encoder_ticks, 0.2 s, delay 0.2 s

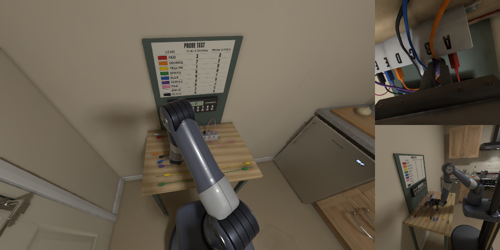R joints -26 60 106 -139 62 -9, 586 111 940, 93 -19 -30, 20 98 1, 12. Torso joints 581. Base. Head -8 45. Camera 22 143 1609, 70 -10 -71, -14 -99 0
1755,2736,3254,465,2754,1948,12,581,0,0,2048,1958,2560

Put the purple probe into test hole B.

1757,2732,3257,465,2750,1946,27,581,0,0,2048,1959,2561
